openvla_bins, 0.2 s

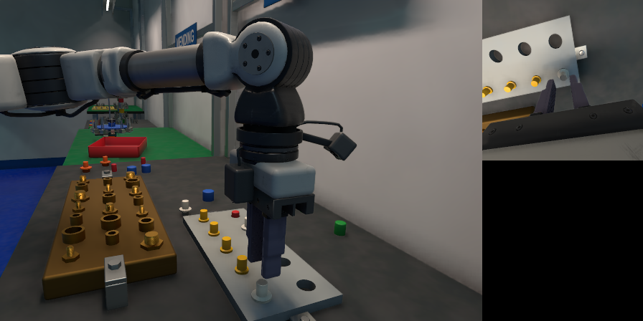R 26 114 366, -3 98 22, 40 21 -89, 26. Base. Camera 256, 3 -97 -23

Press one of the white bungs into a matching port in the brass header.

128 141 130 128 128 128 60 128 128 128
